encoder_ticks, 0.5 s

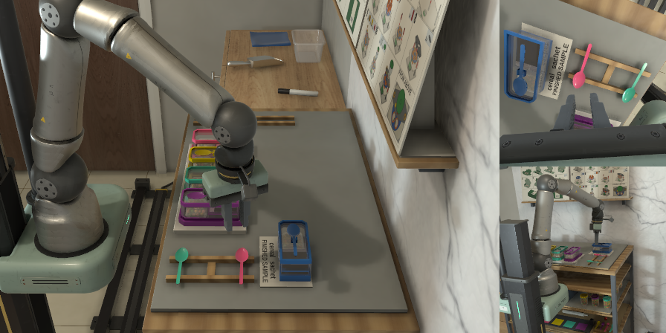R joints 14 9 -13 112 8 63 36, 422 -160 117, 0 11 -99, -92 -39 -4, 22. Torso joints 417. Base. Camera 457 -1049 799, -1 85 -53, 100 1 0
2210,2150,1904,3317,2144,2765,2462,22,417,0,0,2048

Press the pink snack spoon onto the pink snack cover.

2267,2243,1891,3284,2186,2727,2620,22,417,0,0,2048
